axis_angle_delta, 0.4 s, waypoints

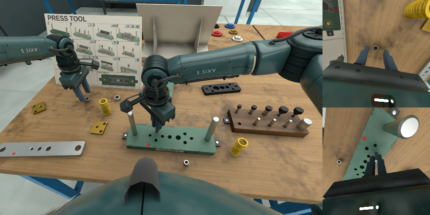R 400 -18 911, 0 1 -100, 82 57 0, 8. L 595 270 892, 0 0 -100, -98 18 0, 42. Base. Head -5 48. Camera 107 -7 1322, 67 -6 -74, -9 -100 0

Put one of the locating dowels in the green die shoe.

right position: 0.0 0.0 -0.3; gripper: 2.0
left position: 0.0 0.0 0.0
base: 0.0 0.0 0.0
